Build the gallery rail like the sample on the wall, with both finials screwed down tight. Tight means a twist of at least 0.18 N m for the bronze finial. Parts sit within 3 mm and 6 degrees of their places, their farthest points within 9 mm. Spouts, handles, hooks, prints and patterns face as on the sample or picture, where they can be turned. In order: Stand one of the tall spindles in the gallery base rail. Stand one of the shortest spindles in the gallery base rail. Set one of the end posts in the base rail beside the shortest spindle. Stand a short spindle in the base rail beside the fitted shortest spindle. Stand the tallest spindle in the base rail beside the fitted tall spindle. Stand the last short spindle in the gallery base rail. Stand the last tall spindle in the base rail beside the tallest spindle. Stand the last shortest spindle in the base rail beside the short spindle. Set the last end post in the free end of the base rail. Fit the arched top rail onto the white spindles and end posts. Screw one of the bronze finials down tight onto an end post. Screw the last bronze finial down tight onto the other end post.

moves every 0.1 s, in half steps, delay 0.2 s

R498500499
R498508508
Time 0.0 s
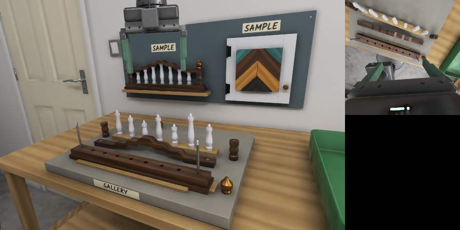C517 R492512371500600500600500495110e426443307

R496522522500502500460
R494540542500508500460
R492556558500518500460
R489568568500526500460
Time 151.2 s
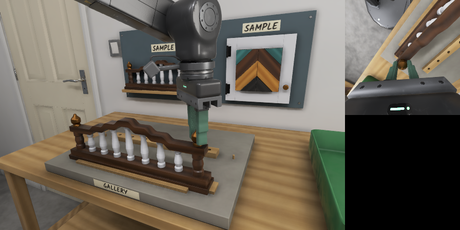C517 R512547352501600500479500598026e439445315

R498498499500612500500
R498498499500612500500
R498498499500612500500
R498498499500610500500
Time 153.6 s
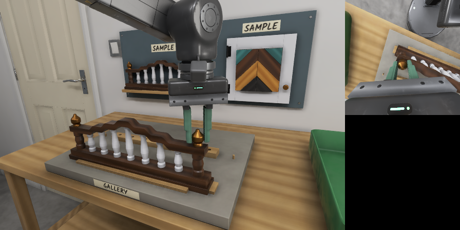C517 R512547352500600501400500509026e439445315

R498498499500564500500
R498498499500522500500
hold
hold
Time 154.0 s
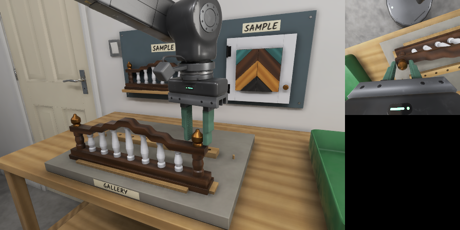C517 R512547352500600501423500564034e439445315

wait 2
R498500499500456500500
R498500499500412500500
R498498499500394500500
R498498499500392500500
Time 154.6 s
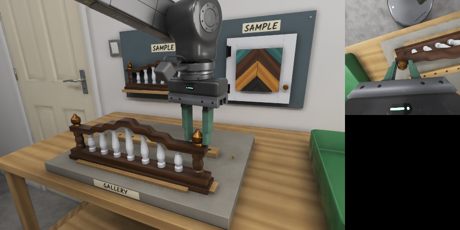C517 R512547352500600501415500553033e439445315

R498498499500394500500
R498500499500394500500
R498500499500392500500
R498500499500392500500
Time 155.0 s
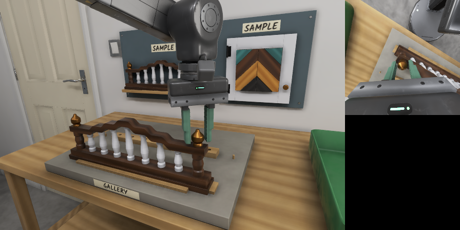C517 R512547352500600501403500477033e439445315

R498498499500394500500
R498498499500394500500
R498498499500392500500
R498500499500392500500
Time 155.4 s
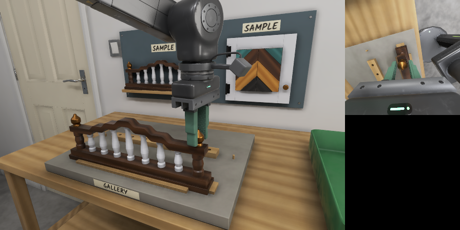C517 R512547352499600500449500414033e439445316

R498500499500394500500
R498500499500394500500
R498498499500392500500
R498498499500392500500
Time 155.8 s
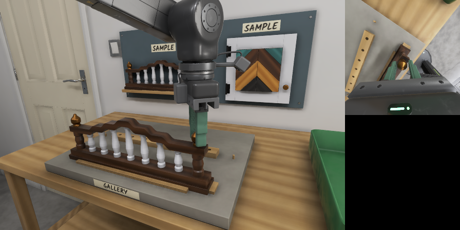C517 R512547352499600500527500404033e439445316

R498498501500394500500
R498500501500394500500
R498500499500392500500
R498500499500392500500
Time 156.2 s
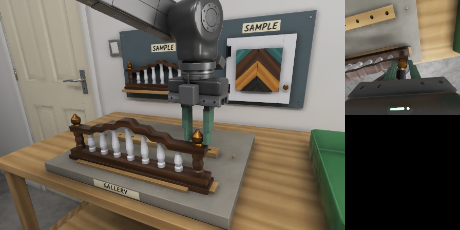C517 R512547352499600499588500453033e439445316

R498498499501394498500
R498498499501394498500
R498498499500394500500
R500500500500392500493
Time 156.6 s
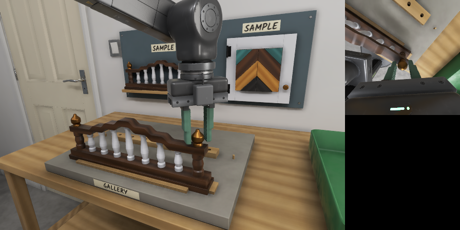C517 R512547352500600499595500531033e439445316

R500500500500392500500
R498498499500400500493
R498498499501438498500
R498498499501478498493
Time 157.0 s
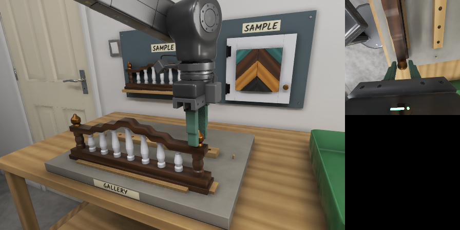C517 R512547352500600500543500590033e439445316

hold
hold
hold
hold
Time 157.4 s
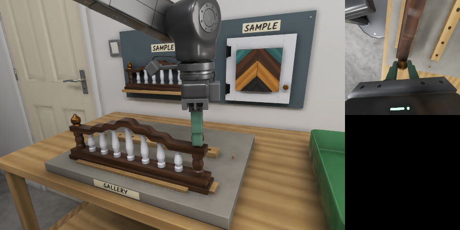C517 R512547352501600500517500599027e439445315

hold
hold
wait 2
R498498499500544500500
R498498499500590500500
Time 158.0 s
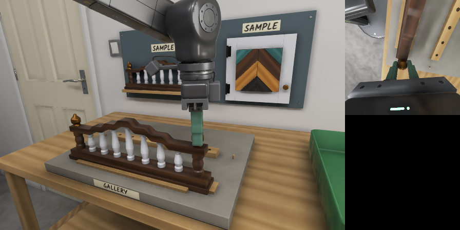C517 R512547352501600500517500599026e439445315

R498498499500606500500
R498498499500606500500
R498498499500606500500
R498498499500608500500
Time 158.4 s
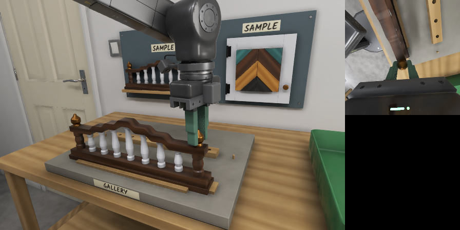C517 R512547352501600499572500570026e439445315

R498498499500608500500
R498500499500602500500
R498498499500576500500
R498498499500550500500
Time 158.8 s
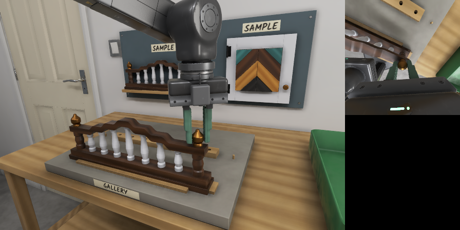C517 R512547352500600499600500497026e439445316

R498498499500538500500
R498498499500536500500
R498498499500536500500
R498498499500540500500
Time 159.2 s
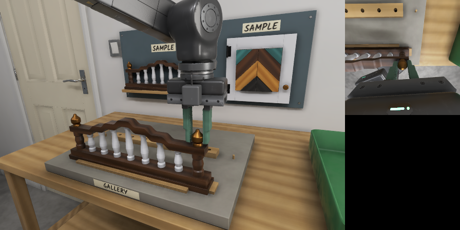C517 R512547352500600499591500459026e439445316

R498500499500564500500
R498500499500592500500
R498500499500604500500
R498500499500602500500
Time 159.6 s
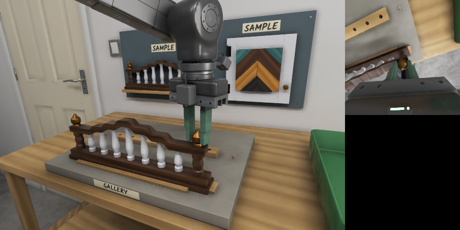C517 R512547352499600499567500426026e439445316

R498500499500578500500
R498500499500550500500
R498500499500538500500
R498500499500536500500
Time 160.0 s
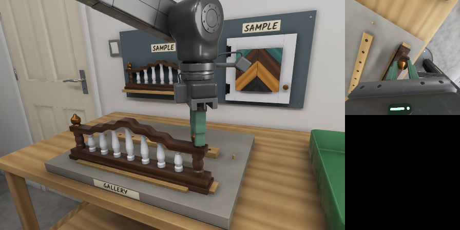C517 R512547352499600500508500400026e440445316

R498500499500534500500
R498500499500540500500
R498500499500566500500
R498500499500586500500
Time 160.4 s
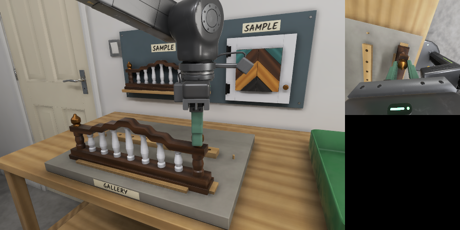C517 R512547352499600500481500402026e439445316

R498500499500574500500
R498500499500550500500
R498500499500538500500
R498498499500496500500
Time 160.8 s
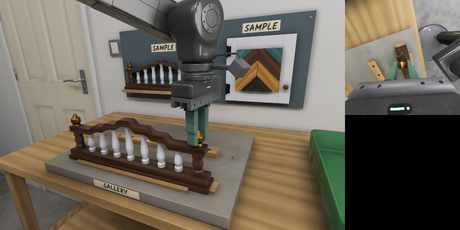C517 R512547352499600501434500425026e439445316

hold
hold
hold
hold
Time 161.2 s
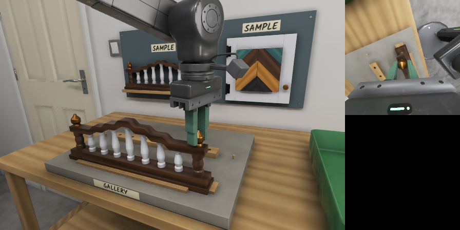C517 R512547352499600501432500426026e439445316

R498498499500528500500
R498498499500558500500
R498498499500572500500
R498498499500574500500
R498500499500576500500
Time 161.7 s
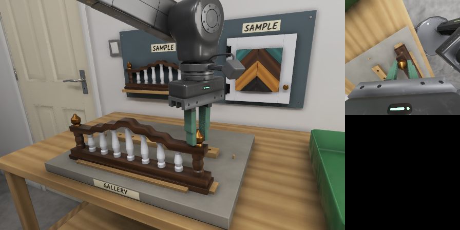C517 R512547352499600501419500441026e439445316

R498500499500576500500
R498500499500574500500
R498498499500568500500
R498498499500544500500
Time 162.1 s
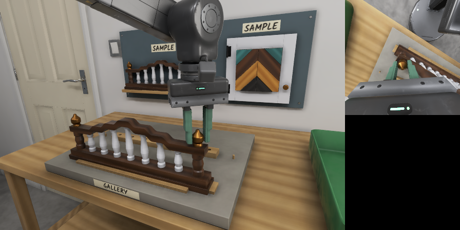C517 R512547352499600501400500492027e439445315

hold
hold
hold
R498498499500502500518
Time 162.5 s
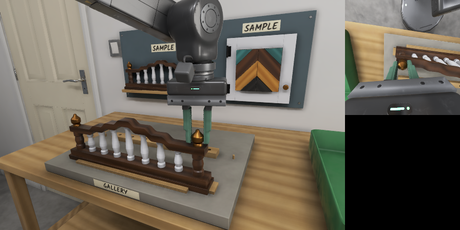C517 R512547352500600501403499524026e439445315

hold
hold
hold
hold
hold
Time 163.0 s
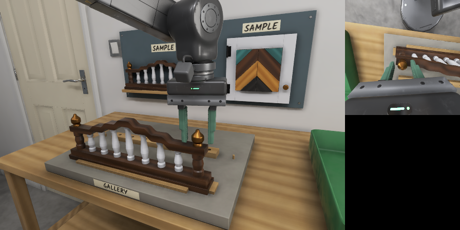C517 R512547352500600501403499525044e439445315

R498488499
R498468499
R497448497
R494432492
R486424477
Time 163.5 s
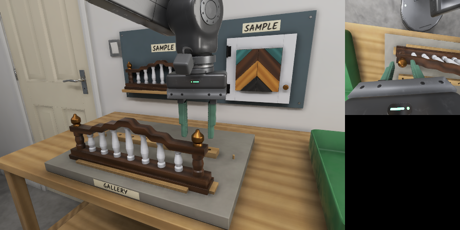C517 R512543352500600502403499525044e438445314

R476426458
R474438451
R478454459
R485472473
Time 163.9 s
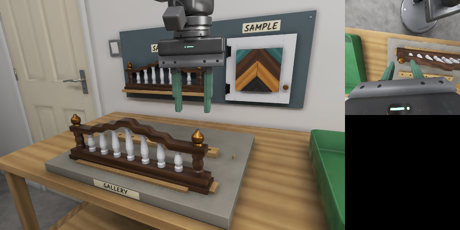C517 R509527346500600502403500525044e430443308

hold
hold
hold
hold
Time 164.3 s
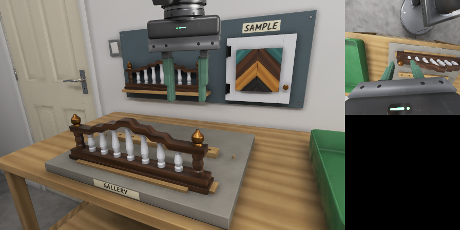C517 R507522341500600502403500525044e424443303

hold
hold
hold
hold
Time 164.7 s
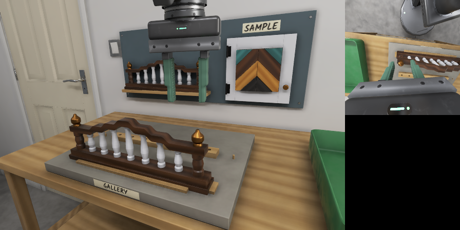C517 R507522341500600502403499525044e424443304

hold
hold
hold
hold
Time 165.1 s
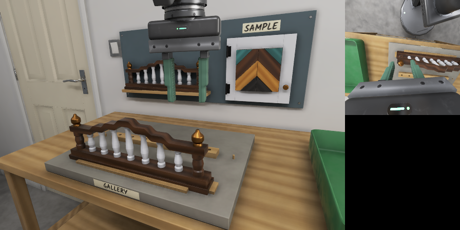C517 R507522341500600502403499525044e424443304

done
